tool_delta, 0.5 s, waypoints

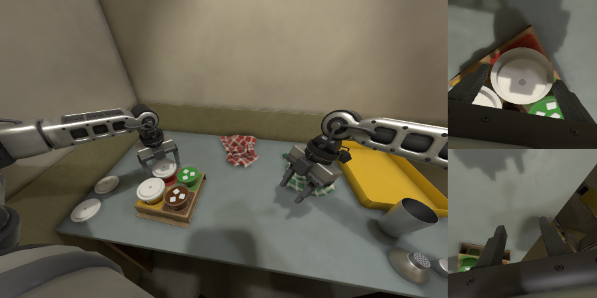R 190 374 250, -28 95 -14, 43 -1 -90, 48. L -224 428 390, 0 100 1, 84 -1 54, 95. Base. Camera 531, 0 66 75, 100 0 0

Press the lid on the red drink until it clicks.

R500500500500500500500 L500500484500500500500 B500500500
